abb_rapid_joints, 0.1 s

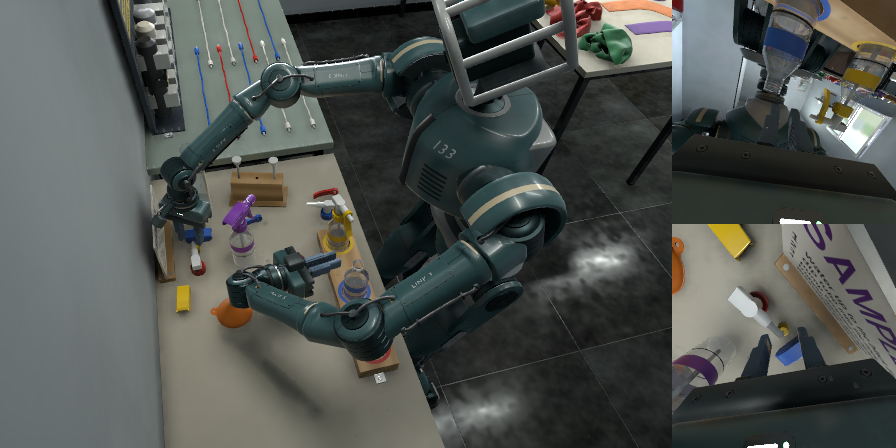R joints 88 13 -127 44 -60 60 144, 621 -167 63, 5 7 -100, 86 -51 1, 38. L joints 70 16 -101 64 -28 111 -112, 316 50 165, -97 -20 -10, 21 -97 -11, 14. Torso joints 401. Base. Camera 519 663 1087, -20 -60 -78, -96 26 4
T_ROB_R: MoveAbsJ [88.1,12.7,-126.6,43.7,-59.9,59.6,144.3], vmax, fine, tool0;
T_ROB_R: g_MoveTo 37.9;
T_ROB_L: MoveAbsJ [69.8,15.9,-101.3,63.6,-27.5,111.5,-111.5], vmax, fine, tool0;
T_ROB_L: g_MoveTo 14.0;
Set_torso [401.3];
Set_base [0.0,0.0,0.0];

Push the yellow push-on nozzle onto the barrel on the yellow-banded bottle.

! wait
